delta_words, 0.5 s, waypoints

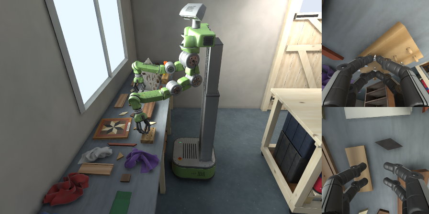R -242 805 1677, 0 100 0, 98 0 -22, 34, tips 19 -25 147, 18 25 146, -18 25 146, -18 -25 147. L -153 855 1087, 23 93 -29, 78 0 63, 4, tips 18 8 147, 18 -12 147, -18 -6 146, -18 7 146. Base. Camera 1729, -2 51 86, 100 5 0

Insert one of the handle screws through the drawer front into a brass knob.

R right 0 open 1t500500501i500500500m500499500r500500499 L up 44 away 3 tipaway 0 close 4t500495498i500507497m500504498r500496499 B500500500
